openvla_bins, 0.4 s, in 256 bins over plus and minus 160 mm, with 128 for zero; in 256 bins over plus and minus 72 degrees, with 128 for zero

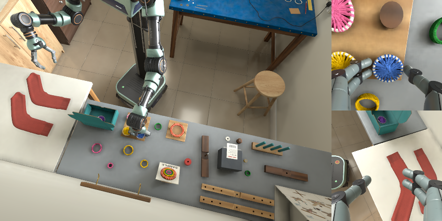R -675 -269 1087, 22 79 57, -57 58 -58, 59, tips 0 -38 146, 12 38 147, -12 38 147. L -156 141 1146, -3 38 92, 98 21 -5, 59, tips 0 41 146, 12 -36 146, -12 -36 147. Base. Camera 1131, 3 -38 -92

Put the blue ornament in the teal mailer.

128 128 128 128 128 128 121 128 128 128 128 128 128 128 128 128 128 128 128 128 128 128 77 128 123 127 128 130 127 128 131 127 128 128 128
